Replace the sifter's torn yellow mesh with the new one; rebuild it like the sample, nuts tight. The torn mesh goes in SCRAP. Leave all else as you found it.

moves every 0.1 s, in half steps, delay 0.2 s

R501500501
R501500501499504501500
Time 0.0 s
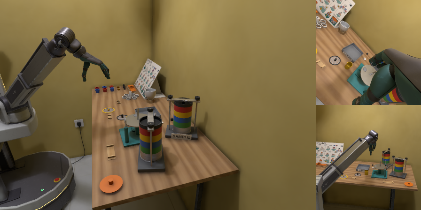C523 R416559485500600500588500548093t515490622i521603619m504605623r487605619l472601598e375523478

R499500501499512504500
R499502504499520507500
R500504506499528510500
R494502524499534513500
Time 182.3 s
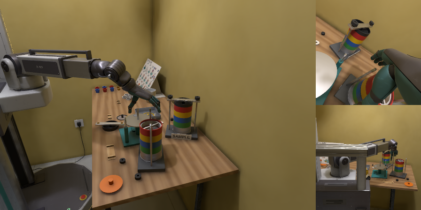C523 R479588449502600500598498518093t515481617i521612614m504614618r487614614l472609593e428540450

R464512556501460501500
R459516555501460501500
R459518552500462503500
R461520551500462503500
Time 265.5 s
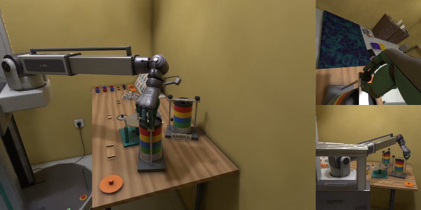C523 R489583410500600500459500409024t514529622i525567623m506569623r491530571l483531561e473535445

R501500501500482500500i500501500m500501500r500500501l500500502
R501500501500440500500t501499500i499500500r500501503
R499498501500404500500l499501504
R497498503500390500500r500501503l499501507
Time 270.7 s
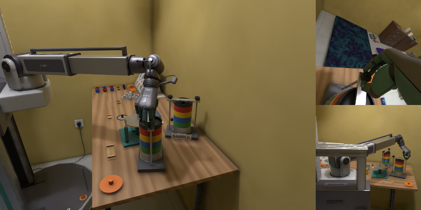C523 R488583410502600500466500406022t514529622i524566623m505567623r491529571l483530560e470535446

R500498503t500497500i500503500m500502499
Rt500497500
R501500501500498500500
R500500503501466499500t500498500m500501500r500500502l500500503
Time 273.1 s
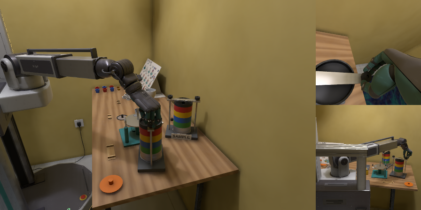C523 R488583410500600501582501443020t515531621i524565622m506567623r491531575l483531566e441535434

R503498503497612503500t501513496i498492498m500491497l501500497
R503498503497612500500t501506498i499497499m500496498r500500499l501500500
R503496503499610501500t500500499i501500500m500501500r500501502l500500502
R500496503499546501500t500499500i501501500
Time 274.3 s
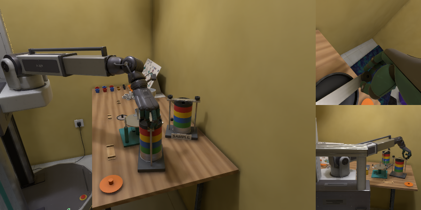C523 R488583410499600501562501422028t515527621i524570623m506571623r492531574l483531564e446535440

R501498499501388499500i499496500m501494500
R503500500503388497500t500505500i500496500m500494500l500501502
R503500500503392497500t500504500i500496500m500499500
R503498500503454500500t500504499i500499500m500497499
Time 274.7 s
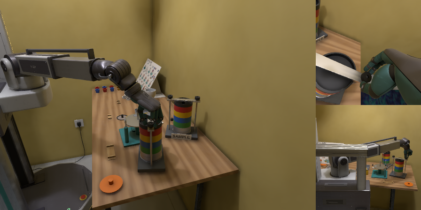C523 R488583410498600499600502493025t515528622i524568623m506568623r492532578l482532570e440535422

R501500501503542500500t501511496i499496499m500494497r500499497l501500498
R502500504500594500500t501517494i499494499m500491497r500499496l501499496
R500498506500610500500t502518494i499493498r500499496l502499496
R502498504500612500500t503517494i499492498m499491497r500499496l502499496
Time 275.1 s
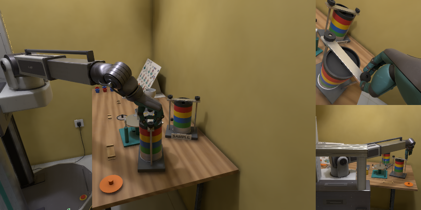C523 R488583409499600500598500522021t515529622i524566623m506565623r492532578l482532570e442535414

R503498505497612500500r500499496l502500496
R503498505497612500500m499490496r500499496l501499496
R504498504497612500500r500499496l501499496
R504498504497612500500r500499496l500499496
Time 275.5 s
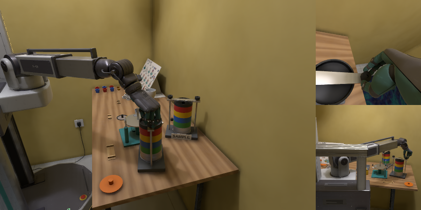C523 R488583410499600501583501444019t514531622i524566623m506566623r492530573l483531564e441535434

R504498504499612501500t502514495i498493498m500492497
R503498503499612501500t501507498i499497499m500496499r500500499l500501500
R503498503497612503500t500499500i501500500m500501500r500501502l500500502
R503496503497580503500i501500500
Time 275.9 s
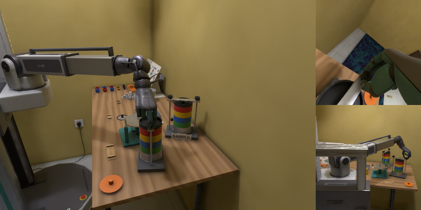C523 R488583410501600501514501401019t515531622i524566623m506565623r492529569l483530560e457535446

R503496503500534503500t500499500i500501500m500501500l500500502
hold
Rt500498500i499502500m500501500
Rt500496500i500504500m500504499
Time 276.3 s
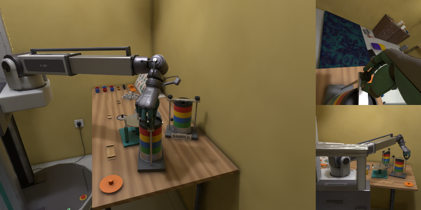C523 R488583410500600500459500409023t514529622i525567623m506568623r492530571l483530561e473535445

Ri500504500
Ri500502500r500500501l500500502
R501500501500470500500t501498500r499501503l500500504
R500500503500426500500i500499500r499500504l500500504
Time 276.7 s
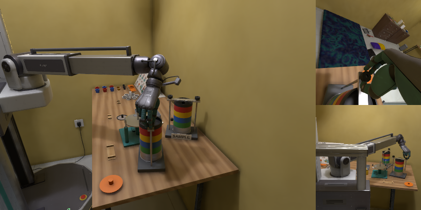C523 R488583410500600500459500409030t514526622i524571623m506571623r492530571l483530562e473535445

R497500503500400500500m500499500r499500504l500500504
R499498501500392500500r500501503
R499498501500392497500r500501503l500501503
R499500501500392497500i499500500
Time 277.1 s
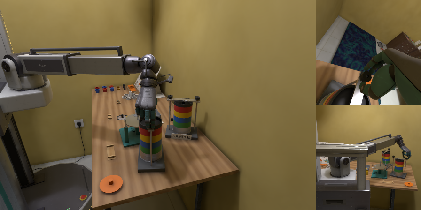C523 R488583410499600501503501400032t515525622i524571623m506572622r491530575l483530566e461535446

R500500500500392497500
R501498499501394499500i500501500l500502503
R501498499501394499500t500504500i500497500m500497500
R501498499501392499500t500505500m500496500
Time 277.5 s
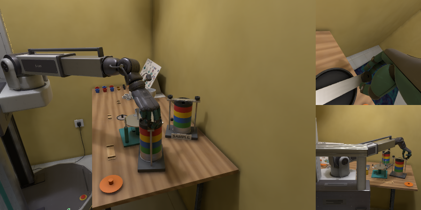C523 R488583410499600500574501433031t515524622i524571623m506571622r491531578l483531568e444535437

R500498500501392499500
R500498500503396497500t500504500i500497500m501496500
R503498500503456497500t500499500i500497500m501496500
R501500501501540499500i500496500m500501500
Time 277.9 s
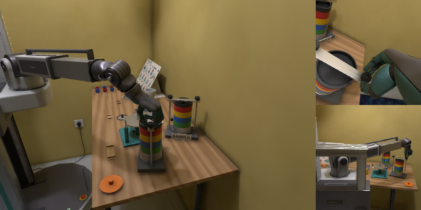C523 R488583410498600499600502505025t515528622i524568623m506567622r491532579l482532570e440535419

R500500506500590500500t499501499m499500500
R500500506500604500500t500509498m499496499r500499498l500500499
R501498501499608499500t501516496i499495499m500492498r500499496l501499497
R501498501497608500500t502519494i499493498m500490497l501499496
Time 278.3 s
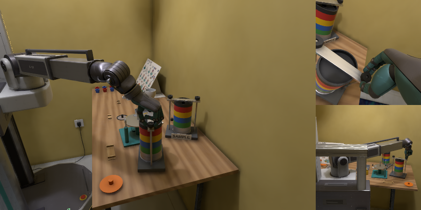C523 R488583410499600500600501494024t515527622i524565623m506567623r491532579l482532570e440535421

R503498503497608500500t502517494i498492498m500490496r500499496l502499496
R503498503497608500500t501517494i498491498m500488496r500499496l502499496
R501498501497608500500r500499496l501499496
R501498501499608501500t501515495m500489496
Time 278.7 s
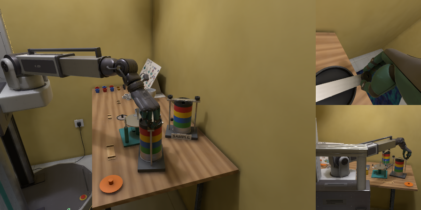C523 R488583410500600501566501425020t515531622i524565623m506567623r491531575l483531566e445535439

R501498501499606501500t500507498i499496499m499495498r500500499l500501500
R501498501499604501500t500500499i500500499m499500500r500501502l500501502
R500498503499544501500t500499500i500501500m500501500
R500498503500458503500i500501500m500501500
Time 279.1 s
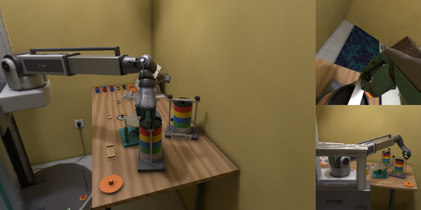C523 R488583410501600501492501400020t515531622i524566623m507567623r492530572l483530562e463535446

R497498503501406501500t500499500i500501500m500501500l500500501
R497498503500394500500t500499500i500502500m500502500
R500498503499392499500t500497500i500503500m500504500
R501500501500390497500
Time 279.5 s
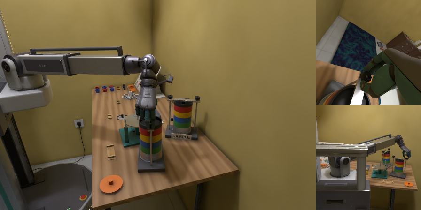C523 R488583410499600501503501400024t516529622i524567623m506569623r492531575l483531564e461535446

R500500500501392499500t500497500m500502500l500500501
R500498500501392499500t500501500m500498499r500501503l499501506
R501496499500392497500t500505500i500496500m500494499
R501496499501392496500t500505500m500494499
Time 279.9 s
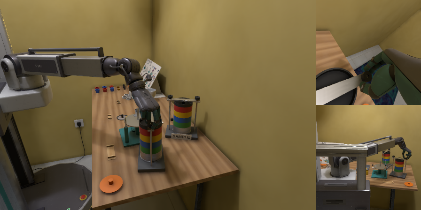C523 R488584410498600500573502432030t515526622i524570623m506572624r492531575l483531565e444535437

R501498499503392497500i500496500m500495500l500501502
R503498500503394497500t499499500i500496500m500501500
R503498500503454497500t499505498i499498499m500498499
R503500500501540499500t500512496i499496499m500495498r500499496l501500497
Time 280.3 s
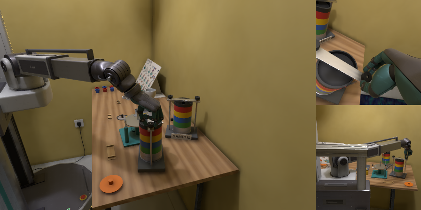C523 R488583410498600500600502505023t516529622i524567623m506567623r492532578l482532570e440535419

R501500501500592500500t501519493i499494498m500492497l501499496
R502498504499606499500t502517495r500499496l502499496
R503498503499608499500t502517494i499493498m500492497r500499496l502499496
R503496503497606500500r500499496l502500496
